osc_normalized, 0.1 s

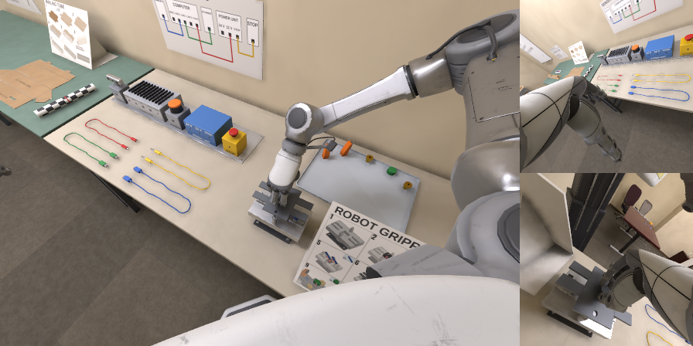R 414 -187 161, -1 0 -100, -67 75 0, 12, tips 16 37 133, 26 65 135, 6 66 135, -11 46 60. L 473 399 372, 0 0 -100, -100 0 0, 104, tips 9 10 133, 25 -112 135, 6 -113 135, -11 -113 131. Base. Camera 124 -21 732, 56 -18 -81, -30 -95 0

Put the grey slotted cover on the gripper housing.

[0.001, -0.002, -0.011, 0.000, 0.000, 0.000, 0.99, 0.000, 0.000, 0.000, 0.000, 0.000, 0.000, 0.000, 0.000, 0.000, 0.000, 0.000, 0.000, 0.000, 0.000, 0.000, 0.000, 0.000, 0.000, -1.00, 0.000, 0.000, 0.000, 0.000, 0.000, 0.000, 0.000, 0.000, 0.000, 0.000, 0.000, 0.000, 0.000, 0.000, 0.000]
